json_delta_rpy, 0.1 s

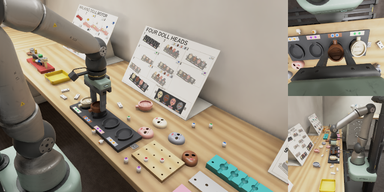R 300 57 61, 0 0 -100, 0 100 0, 50. Base. Camera -98 -594 558, 60 61 -52, 73 -68 5

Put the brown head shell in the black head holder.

{"arm": {"position": {"x": -0.1, "y": 0.0, "z": -2.6}, "grip": 0.37}}
